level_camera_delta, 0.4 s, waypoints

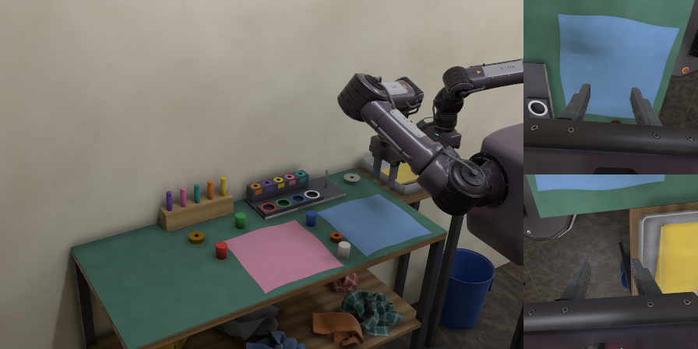R 575 897 1715, -1 100 0, -51 0 86, 56. L 393 896 1609, 0 100 0, 51 0 -86, 55. Base. Camera 1038, 2 49 87, 100 -4 0

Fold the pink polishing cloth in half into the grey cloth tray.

R499499499500500500500 L499500499500500500500 B494617500
